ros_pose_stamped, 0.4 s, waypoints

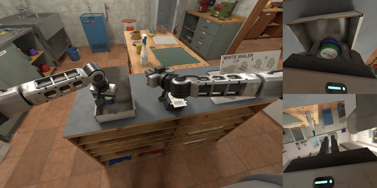R 541 -124 248, 91 30 -27, -31 95 0, 10. L 517 90 108, 20 -7 -98, 31 95 0, 57. Base. Head -10 46. Camera 119 -14 540, 68 -12 -72, -17 -98 0
right_pose: {position: {x: 0.5410, y: -0.1236, z: 0.2484}, orientation: {x: -0.126, y: 0.788, z: 0.096, w: 0.595}}
right_gripper: {position: 0.0096}
left_pose: {position: {x: 0.5166, y: 0.0902, z: 0.1084}, orientation: {x: 0.155, y: 0.982, z: -0.018, w: 0.105}}
left_gripper: {position: 0.0566}
base: {forward: 0.0000, left: 0.0000, turn_left: 0.000}
head: {pan: -0.173, tilt: 0.802}

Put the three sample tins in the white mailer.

right_pose: {position: {x: 0.5411, y: -0.1236, z: 0.2491}, orientation: {x: -0.125, y: 0.787, z: 0.096, w: 0.596}}
right_gripper: {position: 0.0098}
left_pose: {position: {x: 0.5200, y: 0.0894, z: 0.0828}, orientation: {x: 0.155, y: 0.982, z: -0.019, w: 0.107}}
left_gripper: {position: 0.0473}
